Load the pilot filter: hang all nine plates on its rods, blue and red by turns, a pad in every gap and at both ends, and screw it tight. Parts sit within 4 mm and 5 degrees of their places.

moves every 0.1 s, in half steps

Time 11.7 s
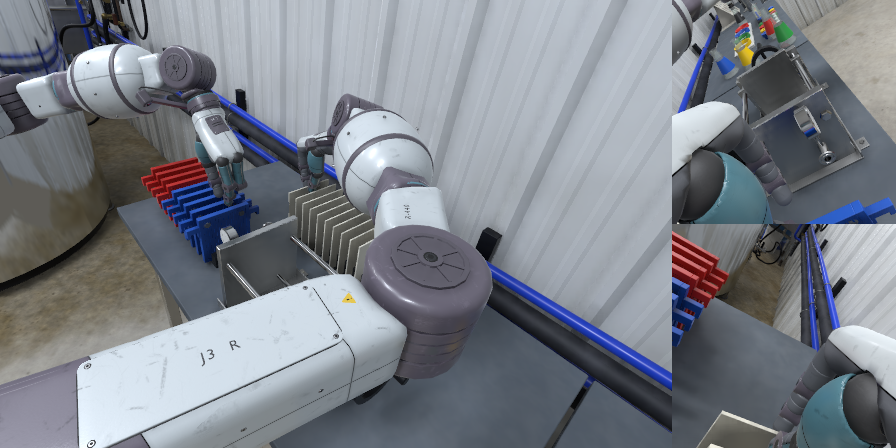C536 R496615447494600507450491586000t521549654i524570655m508554593e527566311 L451606417502600498428502569007t522461653i524422655m508446593e327582452

Rt501505498i501495498m500500498
R500500500t501509496i501491496m500499496
R500490500t501512496i502489496
R500474500t501511496m500500496
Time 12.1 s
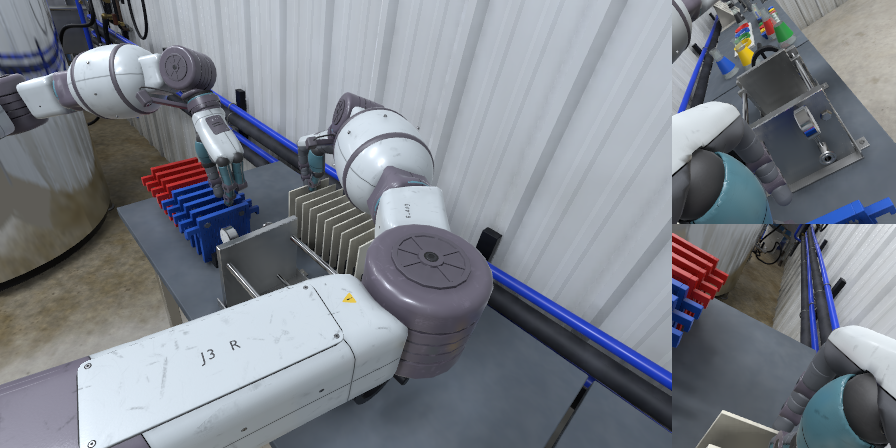C536 R496614447494600507450491586000t521550653i525568654m508554590e527566311 L451606417502600498428502569007t522461653i524422655m508446593e327582452

R500452498m500500496
R500432498m500500496
R500410500m500500496e494450503
R500394500e492440501
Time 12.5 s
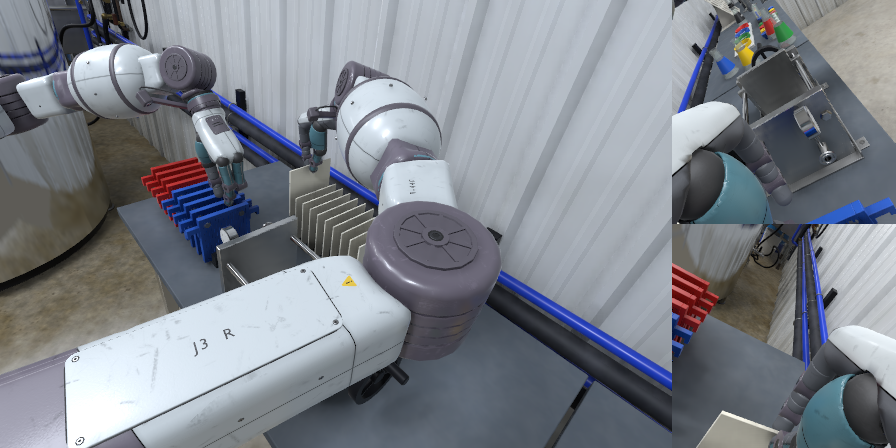C536 R496598447494600507450491586000t521550653i525568655m509554584e526559311 L451606417501600498428502569007t522461653i524422655m508446593e327582452

R497386496m500500496e490440504
R496390487e493442495
R493404461500496500500m500500497
R490422431502490502500m500501498
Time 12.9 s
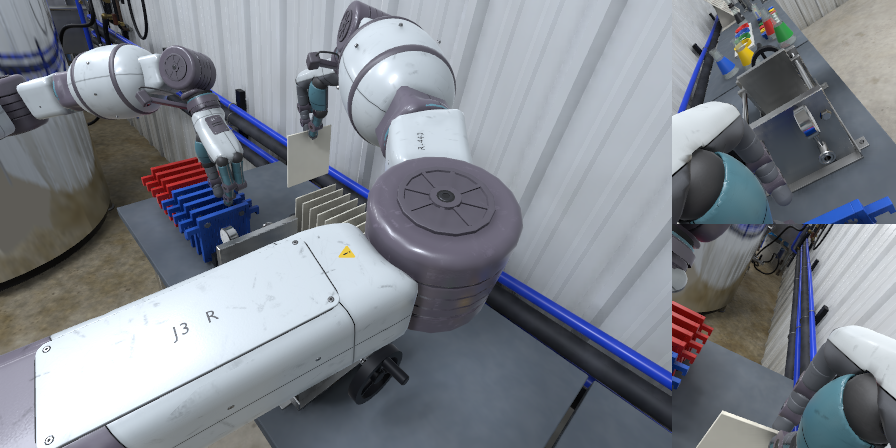C536 R495575441494600508448491585000t521550653i525568655m509554581e525547309 L450606417502600498428502569007t522461653i524422655m508446593e327582452

R488452407504486501500
R484480393503484504500m500502498e538508410 L502500498
R481496388503484504500e537514405
R481500388503484504500e533518405
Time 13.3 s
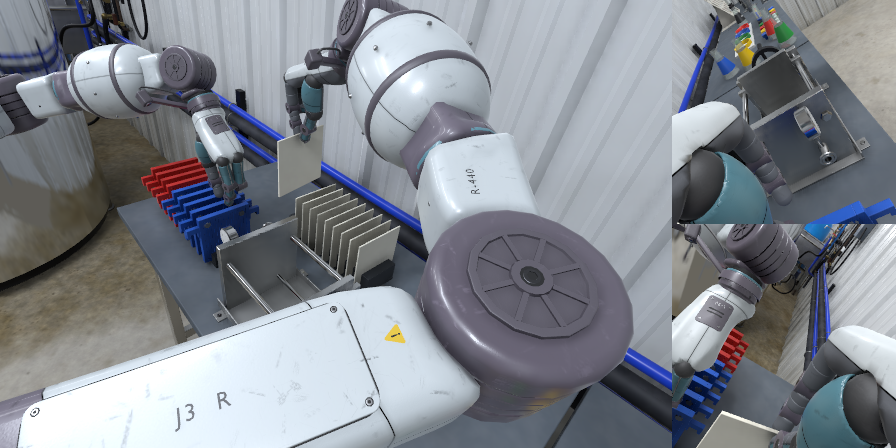C536 R491570419493599511439487578000t521550653i525568655m509556578e533547290 L451606417502600498428502569007t522461653i524422655m508446593e327582452

R481504388501482504500e527524410
R481504388501482504500e523524409
R481502386501482504500e519526410
R483504387501484504500e515524408
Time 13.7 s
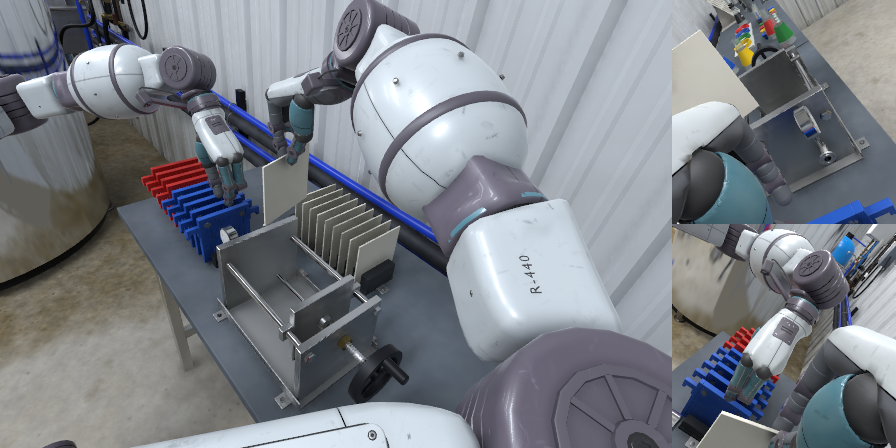C536 R487571397490599512431485571000t521550653i525568655m509556578e538552270 L451607417502600498428502569007t522461653i524422655m508446593e326582452

R483502401501486504500
R486502419501486504500
R490502441499490504500
R494504463498494502500
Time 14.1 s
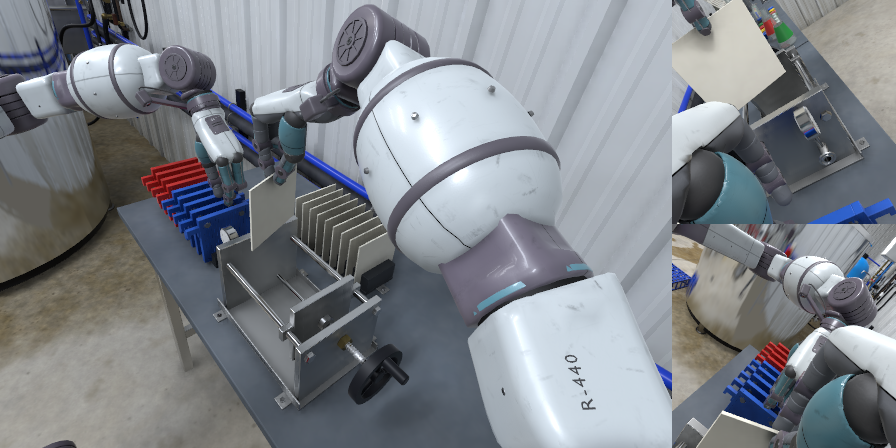C536 R484570379487598513426482564000t521550653i525568655m509556578e539556256 L451606416502600498428502569007t522461653i524422655m508446593e327582452

R497504482
hold
hold
hold
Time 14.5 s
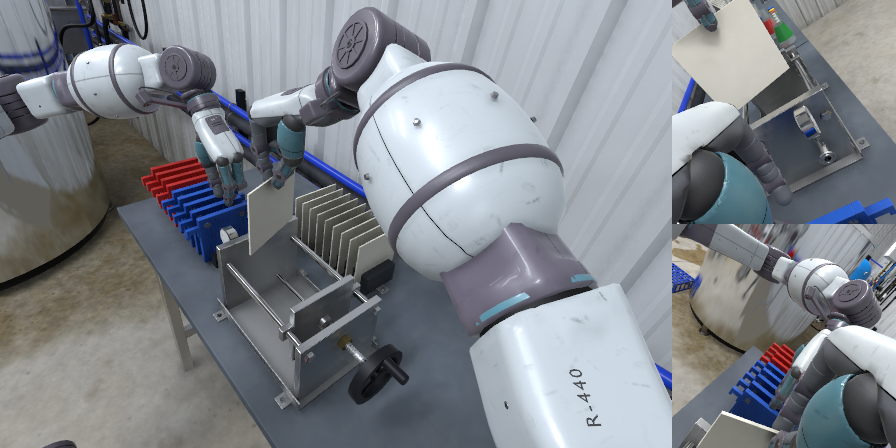C536 R483571377487598512425482564000t521550653i525568655m509556578e539557254 L451606417502600498428502569007t522461653i524422655m508446593e327582452

R498522500500500502500e501506492 L498520498500500498500
R496546501501502504500e502518486 L493540497
R494574503e504538485 L494542499500502498500
R493594507502504502500e502544489 L498532500
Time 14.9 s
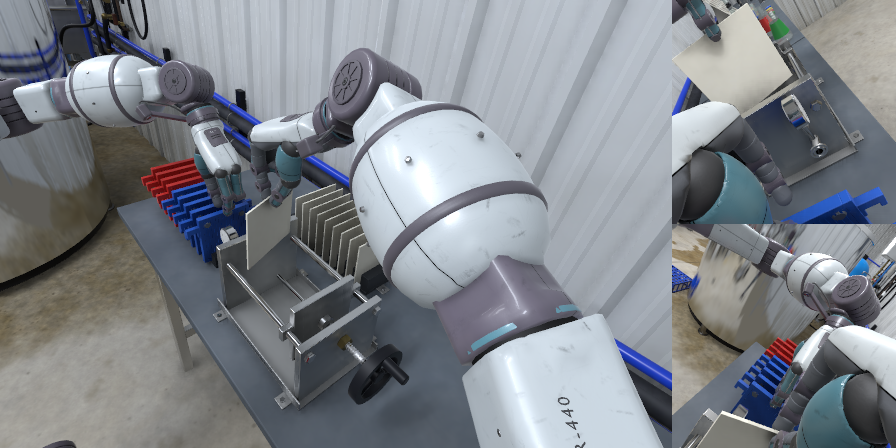C536 R482583378485598513426481564000t521550653i525568655m509556578e540561252 L450613416503600498428503570007t522461653i524422655m508446593e324584451

R493604509500518502500e501538480 L500522500500500500500
R493600509500532502500e499528470 L500516500t500497500i500502500
R491586506500538502500e498514466 L500508500t500494500i500505500
R491566506500538502500e498504474 L498504500i500505500
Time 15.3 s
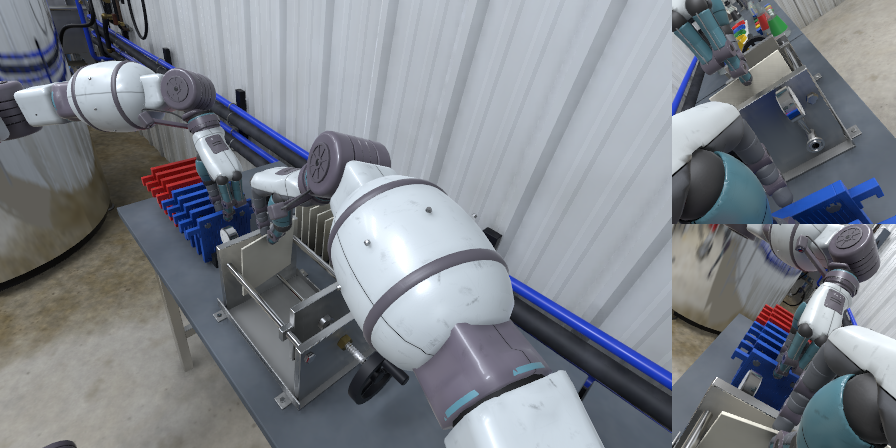C536 R481603380487598515443480580000t521550653i525568655m509556578e540567247 L450616416503600498428503569001t522457654i524425655m508446593e323585451

R495542505500530502500e499498480 Lt499494500i500506500
R498524502500520502500t501508498i501492498e498496488 L498502502t500499500i500502500
R500512500t500503499i500497499 Lt501495498i501505498m500500499
Rt500499500i500501500 L500500502t501491496i501510496m500501496
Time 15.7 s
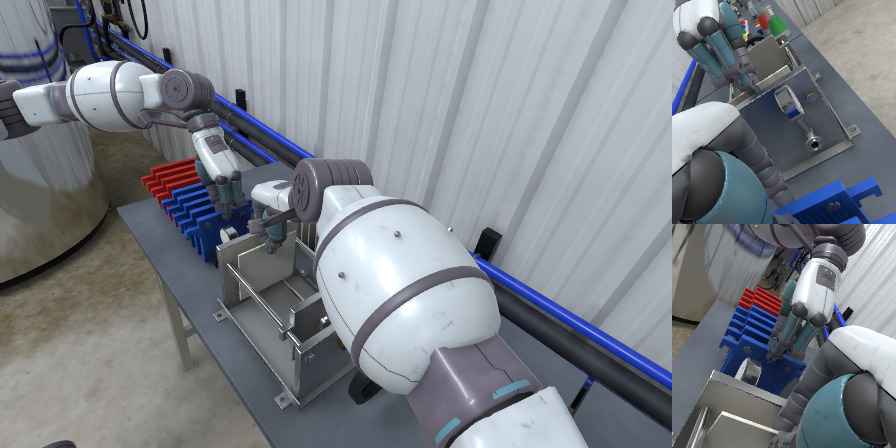C536 R480608380488598516453480586000t521549653i524569655m509556578e539566244 L449617417503600498428503569000t522456653i524428655m508446592e323585451

R500502500 L500494500t501488496i502512496
R500498500502498500500i500501500 L500484500m500500496
R500494498511490506500t500499500 L500468500m500500496
R501490494520482513500t501497500i500503500 L502454500m500500496
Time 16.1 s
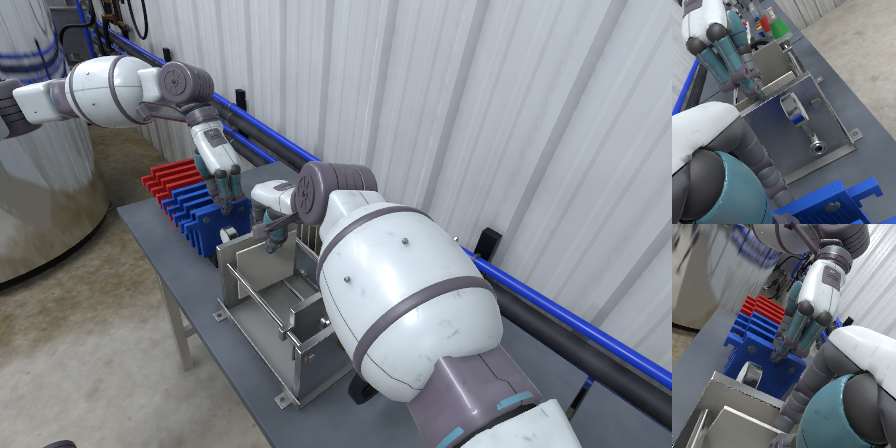C536 R480607380484597521450474582000t521548653i524571655m509556578e539568243 L449612417503600498428503569000t521455653i524428655m508446587e323584451

R501488496525480514500t501495499i500505499 L502440498m500500496e513478506
R496488503525480516500t500496500i499504500m500500502 L502432498e511472506
R486492513520484513500t500496500i500502500m500499506 L500428502m501500496
R479494522514490508500i500500501m500498509 L498428502
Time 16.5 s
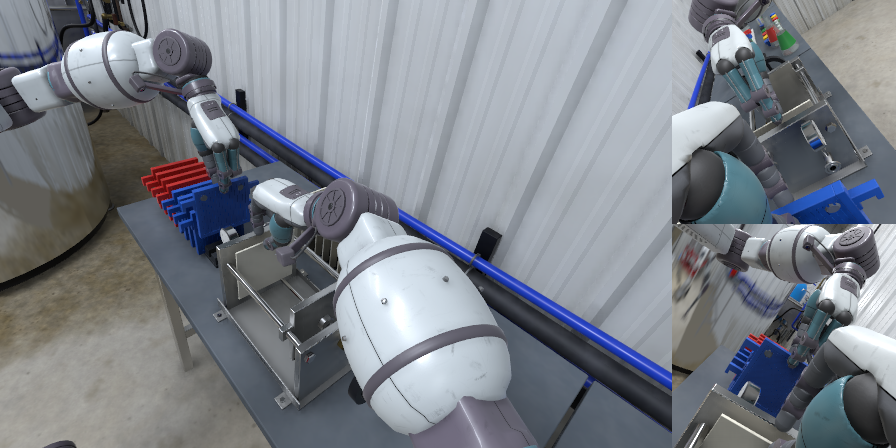C536 R478605382472590533443457570002t521543653i524575655m509555582e538579239 L450597416503600498428503569000t521455653i524428655m509446582e326579452

R481498521505494503500m500499504 L500428500t502489497m500500497
R488496514i499500500m500498505 L502426498m500499498
R495488505m500498505 L507428493500500502500e532470507
R502478502e502484502 L513430484503500504500m500498498e540468507
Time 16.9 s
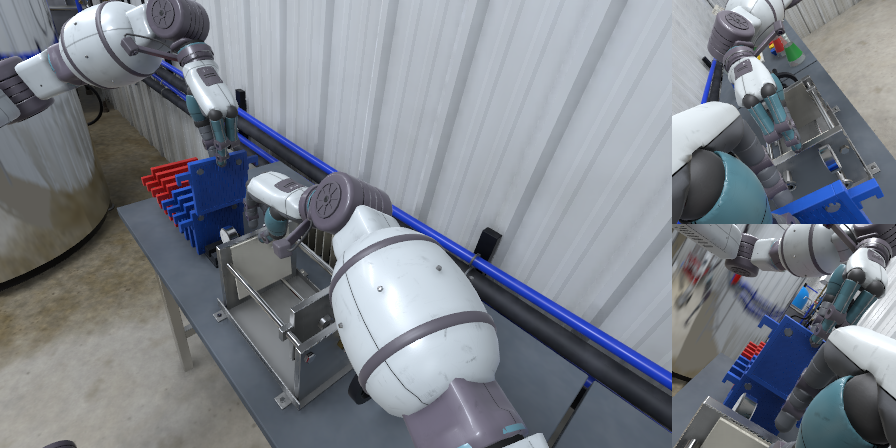C536 R476603385471590534442456568002t521542653i524575655m509553590e539581243 L450582416502600498428503569000t521455653i524428655m509445580e331574453

R514468508498502498500m500500503 L526440471505500503500e558472508
R526466522495504497500m500501502 L534452462505500503500e564474507
R548476545493504495500 L541468455505500505500e572476506
R567488562489506494500m500501501 L546480448505500505500e572478504
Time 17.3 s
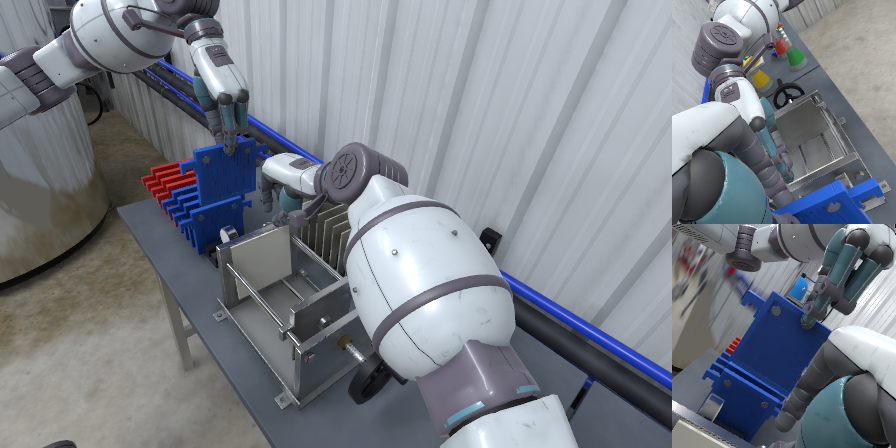C536 R482597389473591531443459571002t521542653i524575655m509553592e540576248 L456573408499600502428498569000t521455653i524428655m509444578e345569455

R579496572486508492500m500501501e503474566 L550492445505500503500e571478498
R584498575488508490500e500470569 L548496445505500503500
R582498577488508490500e497472578 L545498444505500503500
R573500581488508488500e494472582 L547500443505500503500
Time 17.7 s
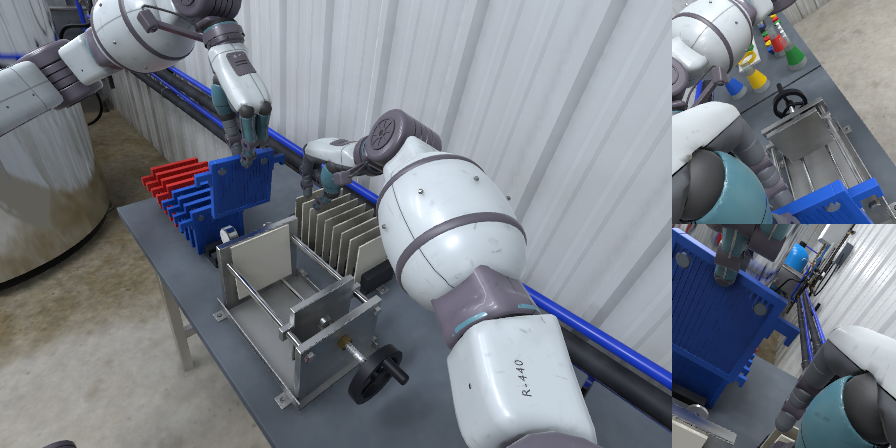C536 R501597407481596522445471578003t521542653i524575655m509554593e540571264 L468572395495600506428492569000t522455653i524428655m509444578e360564454

R531498590488508488500e488464595 L550500445505502503500
R486500596488510490500e482460607 L548500445505502503500
R458510600488510488500e475462606 L546500446504500501500
R454518597490508488500e469466607 L544498446504500501500
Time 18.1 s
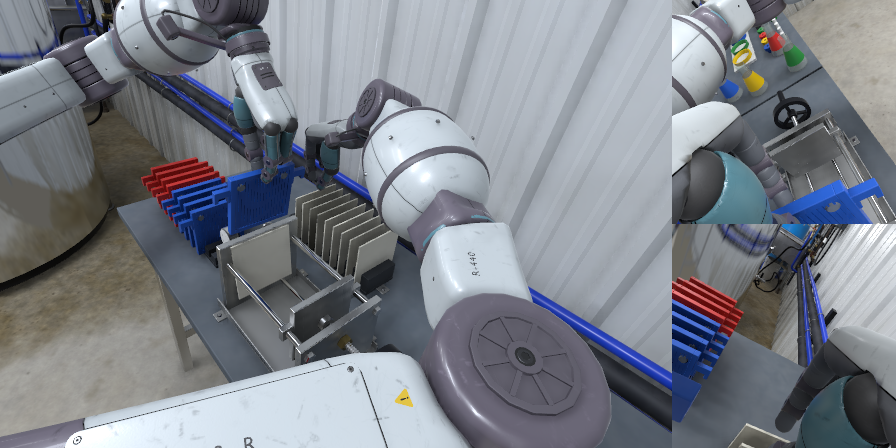C536 R501598425487598514447481583003t521542653i524575655m509554593e536563286 L477572385493599509429488569000t522455653i524428655m509444578e376560452

R476528587490508490500e468478597 L540498451504500501500
R504534574492506491500e470490576 L536498459504500501500
R515532554495504493500 L525500469502500502500
R512524536497504496500 L517500481
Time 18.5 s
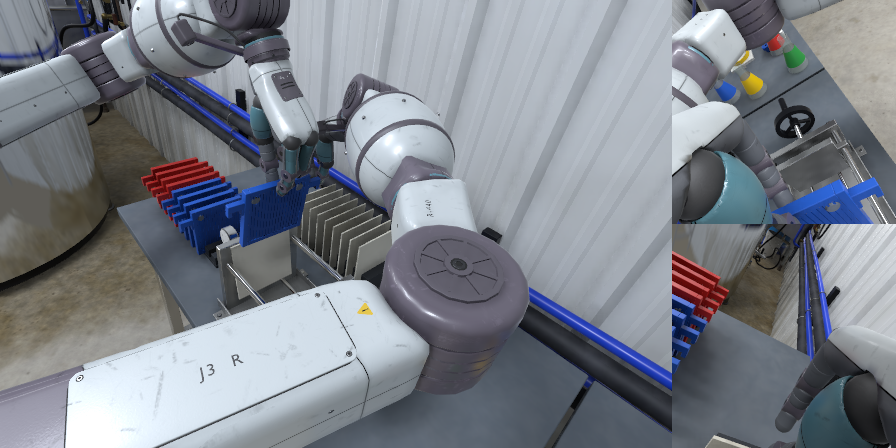C536 R500605441493600507450491586003t521542653i524575655m509554593e530561304 L485572375490599512429485569000t522455653i524428655m509444578e388557448

R505512517 L507500491
hold
hold
R500500500500500498500 L500498500
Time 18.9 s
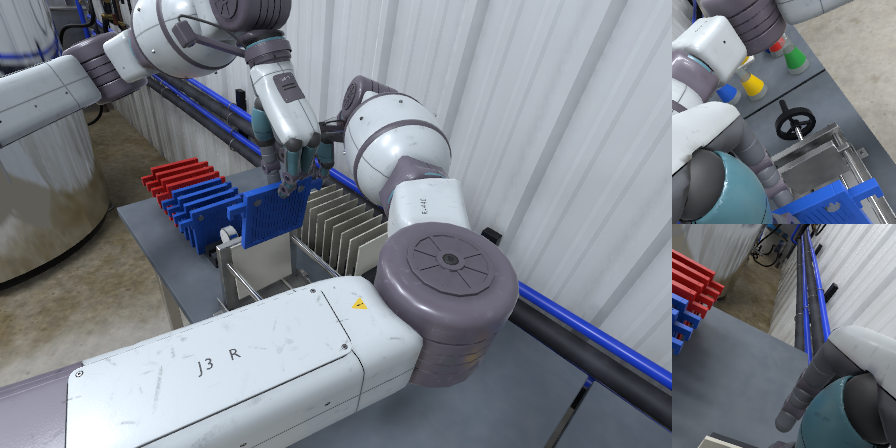C536 R500605442494600507451491587003t521542653i524575655m509554593e529561306 L486572374491599512429485569000t522455653i524428655m509444578e389557448

hold
R500504500 L500502500
R500518500 L498520502502496502500
R500534502500502498500 L497542507502494502500
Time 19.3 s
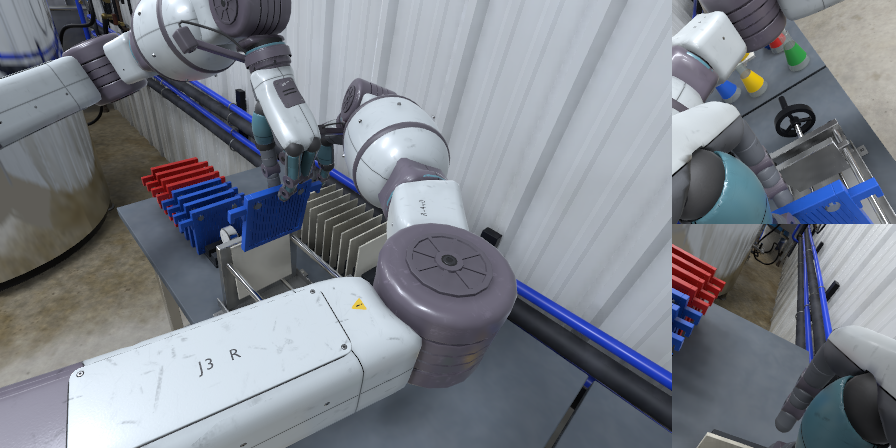C536 R500607443495600507451491587003t521542653i524575655m509554593e529562306 L486574375490599512428485568000t522455653i524428655m509444578e389557448

R500540502 L494572511
R500532502500500500500 L489594516
R500522500 L486602515e467556512
R500516500i500498500e502502498 L486598515e465548510
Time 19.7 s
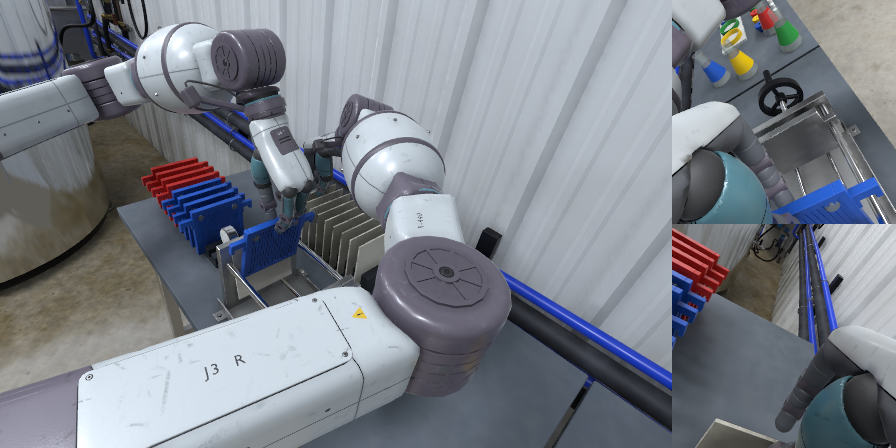C536 R500614443495600507451492587003t521542653i524575655m509554593e529566306 L484592378490599513427484567000t522455653i524428655m509444578e383568450

R502510498t500503500i501495500 L490584510e471540507
L491566508
R502500498t500503500i501495500 L495542505
R502502498t500503500i500495500 L497526505t502491497i501508497
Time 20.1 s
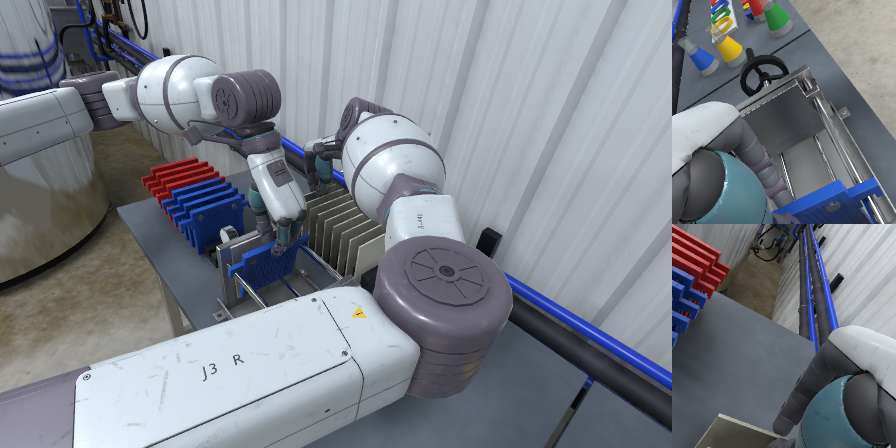C536 R501615442495600507451491587000t522545653i525570655m509554593e529565306 L482607380490599513427484567000t522455653i524428655m509444578e378575451

Rt500503500i500495500 L498512502t500497499i500503499
Rt500503501 Lt500501500i500499500
Rt500501500i501497499
R500500500t500505498i501493497m500500497 L502498500502500502500t500501500i500499500
